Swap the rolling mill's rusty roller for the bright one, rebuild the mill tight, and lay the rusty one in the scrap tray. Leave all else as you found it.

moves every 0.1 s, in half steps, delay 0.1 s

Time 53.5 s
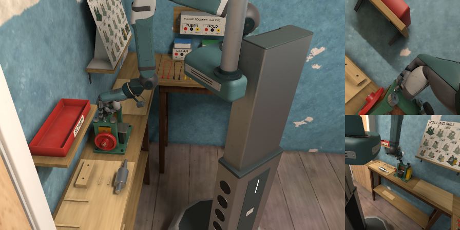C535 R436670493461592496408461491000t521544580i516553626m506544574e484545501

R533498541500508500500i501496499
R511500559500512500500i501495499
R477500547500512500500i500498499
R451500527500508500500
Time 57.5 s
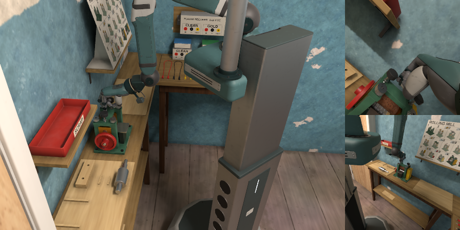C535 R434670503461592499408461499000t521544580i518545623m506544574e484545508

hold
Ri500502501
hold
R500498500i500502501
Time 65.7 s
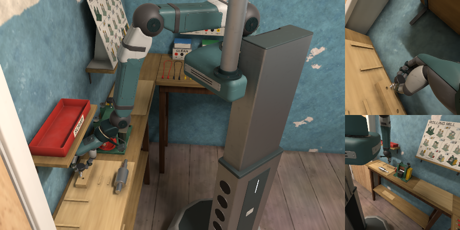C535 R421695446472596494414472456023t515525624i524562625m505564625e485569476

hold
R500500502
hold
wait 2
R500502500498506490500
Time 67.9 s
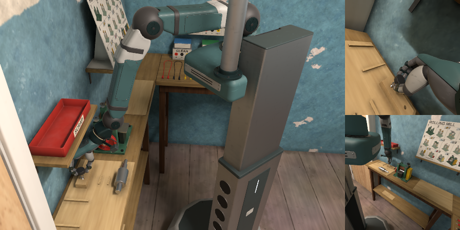C535 R420701446487599492407484466024t515524624i524562625m506564625e484571477

R500510502
R500506502
R500506500t502522493i498490497m500491496
R500504500500500500500t502525492i498489496m500489496
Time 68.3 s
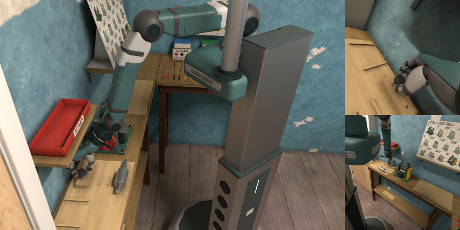C535 R420702446486599492407484466024t515524624i524562625m506564625e484574477

Rt502528491i498487496
Rt501521494i498490497m500491497
Rt500507499i499497499m500497499
Rt500499500i499501500m500501500
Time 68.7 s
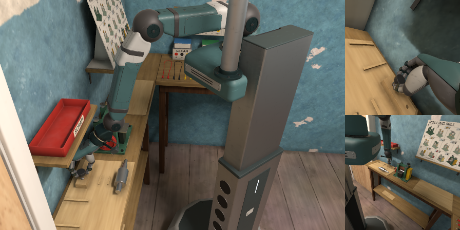C535 R420702446486599492407484466024t515524624i525562625m507564625e484574477

Rt500497500i500503500m500503500
Rt500495500i500505500m500505500
Rt500492500i500513500m500511500
Rt500494500i499511500m500509500
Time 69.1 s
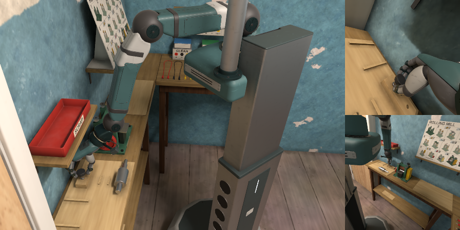C535 R420703446486599492407484466032t515520624i524566625m507568625e484574477

Rt500499500i499507500
Rm500501500
hold
Rt500502500
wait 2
R502480508498502500500t500498500i500502500m500502500
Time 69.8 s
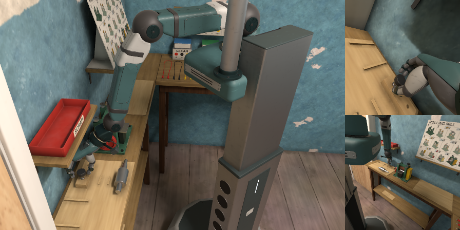C535 R420703446486599492407484466042t515518624i523576625m507575625e484574477

R505458519497504503500
R514454548496508509500
R521462577493514512500
R522462589491518513500
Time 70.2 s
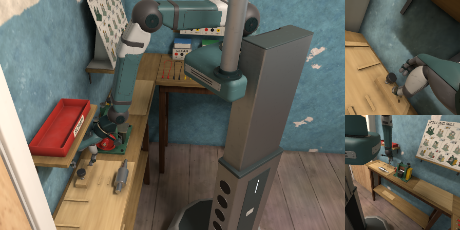C535 R422695453481598490407479471045t515517624i524577625m507577625e484567479

R521460592493518512500
R518456590494518510500
R515450585495518505500
R510452572498516500500
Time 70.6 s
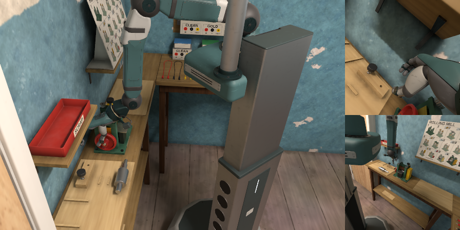C535 R427685473472595488406470486046t515516624i524577625m507577625e482558489

R507456560500514498500
R506456556499512496500
R504456559499514496500
R510456572497518497500
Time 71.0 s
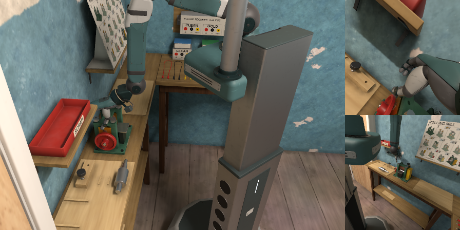C535 R428675486472595489404471496046t515516624i524577625m507577625e484548497

R515460587497520497500
R519468594498522499500
R524478597498524499500
R525486595498524500500
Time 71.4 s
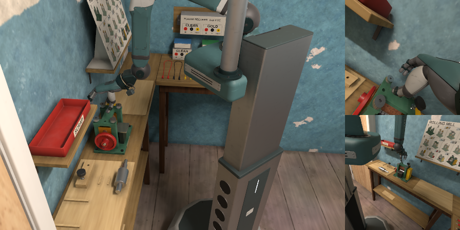C535 R432667504472596491405473512046t515516624i524577625m507577625e487538508

R526494588499522502500
R519506567499516502500
R513518546500512500500
R506520523
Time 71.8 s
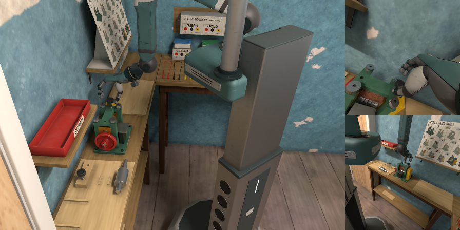C535 R437667521470595494408472526046t515516624i524577625m507577625e488537518

R502518508
R500510502
hold
hold
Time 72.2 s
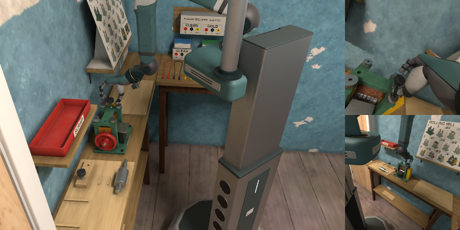C535 R437670523470595494408473527046t515516624i524577625m507577625e487540521

Rt500505500i500495500m500495500
hold
Rt500505500m500495500
Rt500504500i500495500m500495500
Rt500504500m500495500
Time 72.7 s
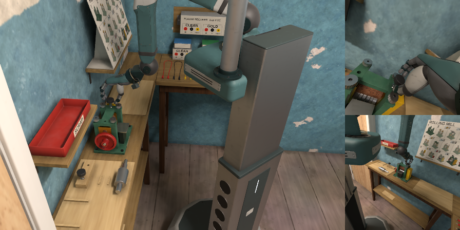C535 R437670523470595494408473527036t515521624i523573625m507572625e487540521

Ri500496500m500495500
Rt500504500i500496500m500495500
Rt500499500i500496500m500498500
Ri500495500m500501500
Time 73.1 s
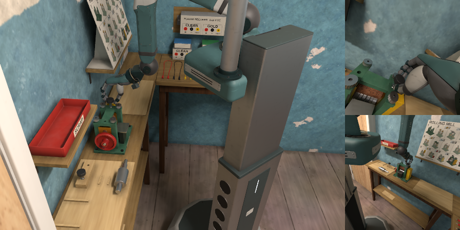C535 R437670523470595494408473527029t515523625i524568625m507567625e487540521

Rt501511498i500496499m499495498
Rt502523494i499493497m499490496
Rt502524493i499493497
Rt502520494
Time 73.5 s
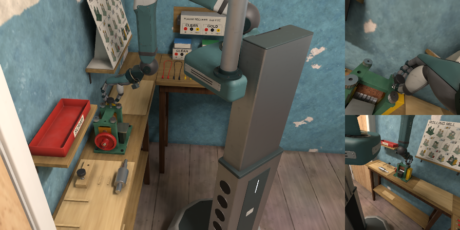C535 R438670523470595494408473527026t515525624i524566625m506565625e487540521

R498498500506494499500t502522494i499491498m500490497
R498498499514488499500t502524493i498489497m500489496
R498496499518484498500t502527491i498488496m500487495
R498494499520482497500t502528490i498487496
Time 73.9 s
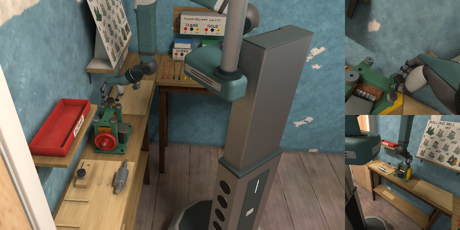C535 R438670523472596499406472520025t515525624i524566625m506565625e487540520

R498494499518484498500
R498494499514488499500
R498496500508492500500
hold
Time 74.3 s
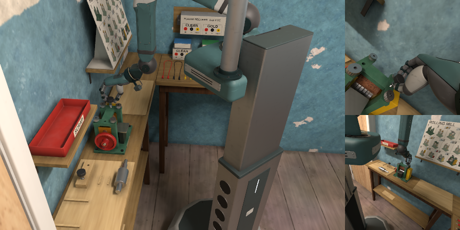C535 R437669522473596508404473507025t516526624i524566625m507565625e488538519

hold
R499480502
R500462498
R498462476500494502500
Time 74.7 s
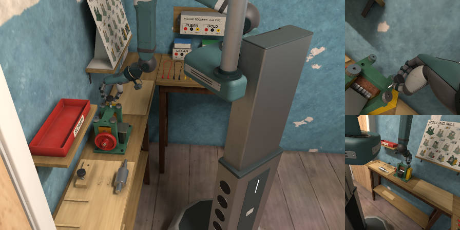C535 R437666522473596508404473506025t516526624i524566625m507565625e488537519

R498472449500488500500
R495480423500482500500
R493488407500478502500
R489500404500478502500
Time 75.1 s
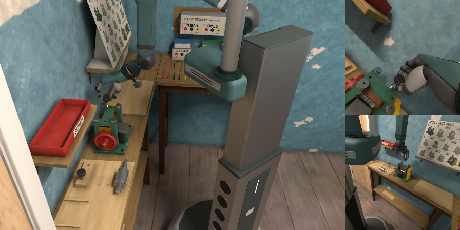C535 R436660509472596506404472496025t515526624i524566625m507565625e491531513

R484512409499480502500
R480522427499484502500
R480530443499488502500
R480540451499490502500
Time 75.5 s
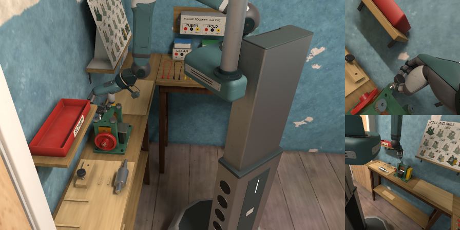C535 R432664492470595502406471483025t515526624i524566625m507565625e490534502

R478546452499492502500
R476556444500490500500
R476566438500488498500
R479568433500488498500
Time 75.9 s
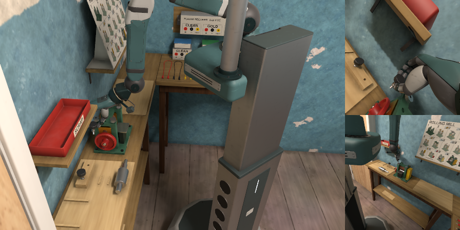C535 R427675481470595500408470476025t515526624i524566625m507565625e485545496

R482568434500488498500
R486560442500490498500
R490552451500492498500
R494542468500494500500
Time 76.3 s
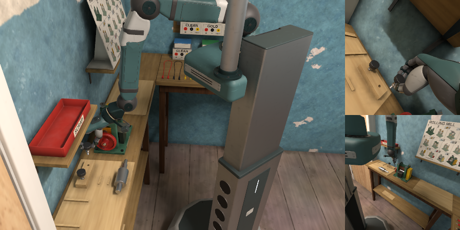C535 R423690467472596497409472468025t515526624i524566625m507565625e482560488

R499530486
R500516494
hold
R500498500500500500500
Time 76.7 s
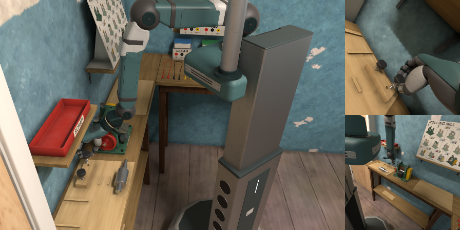C535 R422696464472596497410472467025t515526624i524566625m507565625e482567485

R500498500i498488497m499486494
hold
hold
R500500502492508494500
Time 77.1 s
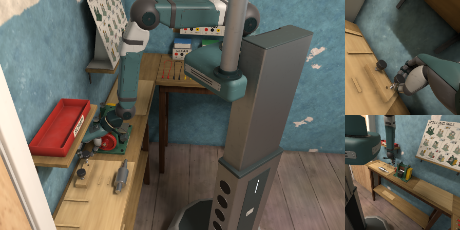C535 R422695464472596497410472466025t515526624i523566625m506565625e482567485

R502502501485516487500
R502504501483518488500
R500504502485516489500
R499504502492510494500
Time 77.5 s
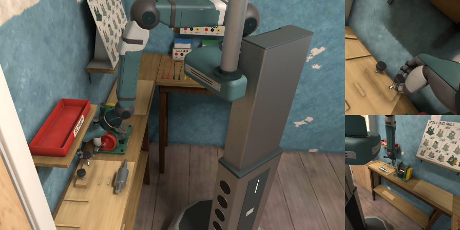C535 R423696464479597489405477479025t515526624i523566625m506565625e482567486

R497506503
R494506501
R494506501t501527491i499487496
R498508500
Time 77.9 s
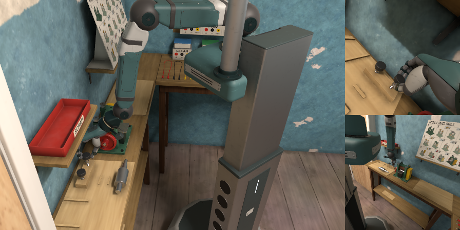C535 R422698464480597487404478482025t515526624i523566625m506565625e481568486

R500508500
hold
hold
hold
R500510502
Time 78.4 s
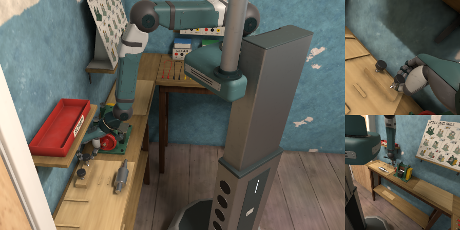C535 R422699464480597487404478482025t515526624i524566625m506565625e481569486

R500518502
R500518500
R500512500
hold
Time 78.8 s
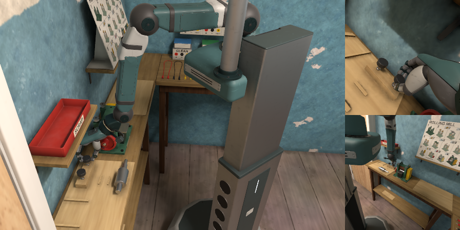C535 R422702464480597487404478482025t515526624i524566625m506565625e481572486

R500504500
hold
hold
Rt501514496i499494498m500493497
Rt501500500i500499500m500499500
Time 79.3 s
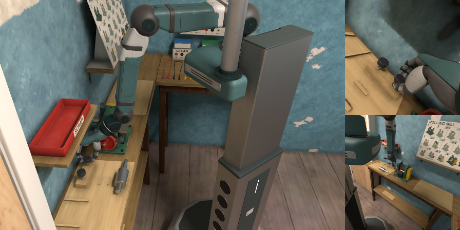C535 R422702464480597487404478482025t515526624i524565625m506565625e481573486

Rt500498500i500502500m500502500
Rt500496500i500504500m500504500
Rt500493500i500509500m500509500
Rt500493500i500509500m500509500
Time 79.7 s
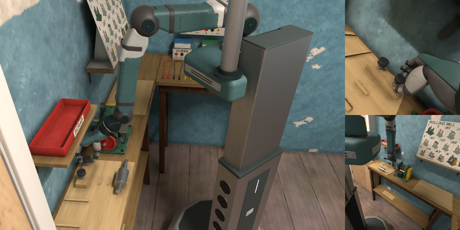C535 R422703464480597487404478482031t515522624i524568625m506568625e481573486

Rt500496500i500505500m500506500
Rt500499500m500502500
Rt500501500i499500500
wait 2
R500480502
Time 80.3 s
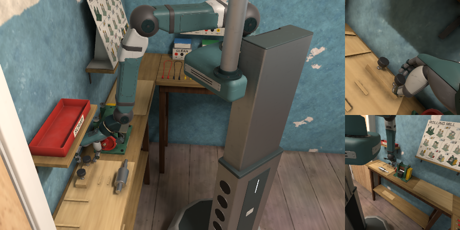C535 R422703464480597487404478482043t515518624i524575625m507576625e481573486

R504460507
R515452527499504504500
R526454547500506508500
R530458556502506508500
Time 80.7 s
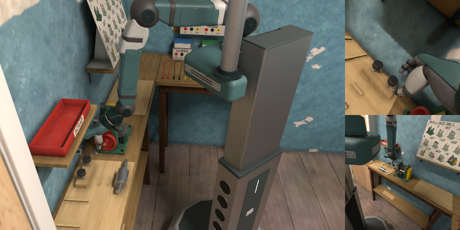C535 R424694468477597488404476484043t515518624i524575625m507576625e481566487

R528464557504506507500
R525470550502506508500
R520478540501506506500
R515486527
